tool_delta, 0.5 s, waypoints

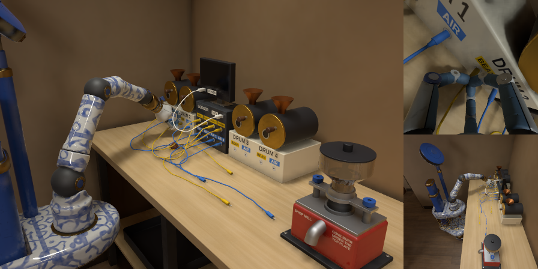R -126 553 1681, 56 69 47, 77 -21 -61, 1, tips 0 -10 132, 3 2 129, -9 5 133. Base. Camera 599, 0 34 94, 100 1 0

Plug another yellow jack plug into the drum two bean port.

R498501500500500500510t500494500i510506503m495503499 B500500500
